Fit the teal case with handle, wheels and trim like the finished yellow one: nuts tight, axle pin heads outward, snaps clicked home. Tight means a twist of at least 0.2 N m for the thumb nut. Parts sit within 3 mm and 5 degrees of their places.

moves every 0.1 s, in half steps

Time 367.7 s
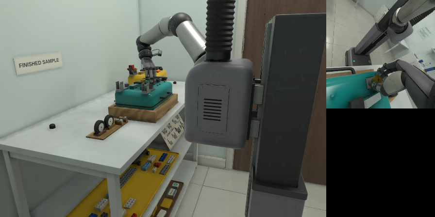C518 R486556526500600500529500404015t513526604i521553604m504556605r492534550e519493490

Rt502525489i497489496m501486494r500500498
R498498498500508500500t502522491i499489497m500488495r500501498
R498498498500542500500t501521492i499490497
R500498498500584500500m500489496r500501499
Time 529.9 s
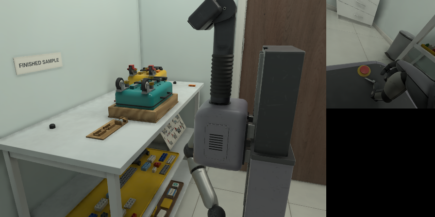C518 R535713416511593464404500471015t514520591i514559591m506536562r492534555e535633501

hold
hold
hold
hold
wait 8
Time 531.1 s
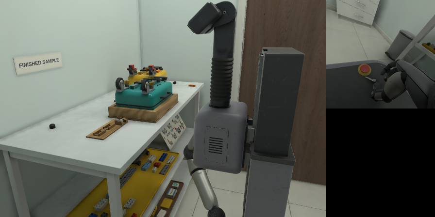C518 R535714416511593464404500471015t514520591i514559591m506536562r492534555e535636501

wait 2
R494506497511494504500
R489514492525486509500
R484522487540476515500
R480528486547472519500
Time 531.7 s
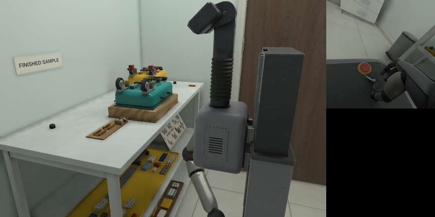C518 R534716415509596475406500465015t514520591i514559591m506536562r492534555e532637497

R482530489542474518500
R485530491532480514500
R493528495
R496526497
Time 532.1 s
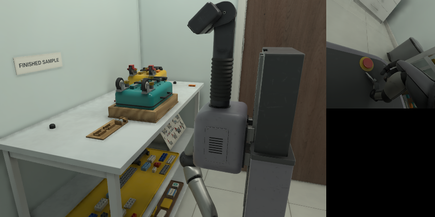C518 R531721414502600496411500454015t514520591i514559591m506536562r492534555e529638489

R498524498
R500522498
R500516500
R500508500
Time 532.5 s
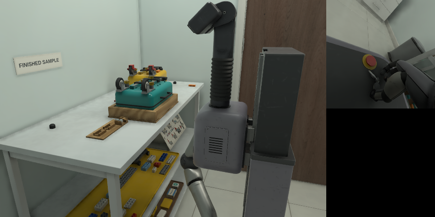C518 R531724414502600497412500453015t514520591i514559591m506536562r492534555e530639486

hold
hold
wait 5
Re493498495
R500500498e473492481
